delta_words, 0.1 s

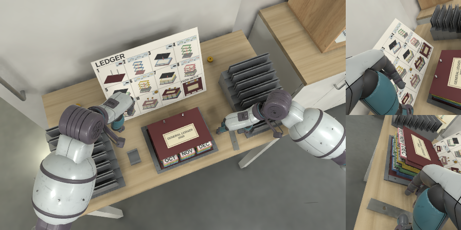R 241 1091 366, 1 100 0, -100 1 -1, 33, tips 24 31 133, 22 116 155, 9 54 93. L -164 856 332, 0 100 0, -38 0 -93, 23, tips 22 -28 153, 23 -88 154, 8 -55 93. Base. Camera 1114, -1 93 38, 100 1 0

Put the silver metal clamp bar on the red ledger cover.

R left 2 down 3 away 3 ccw 1 close 2t500499500i499492500m500500501 L right 0 open 1t500500500i500500500m500500500
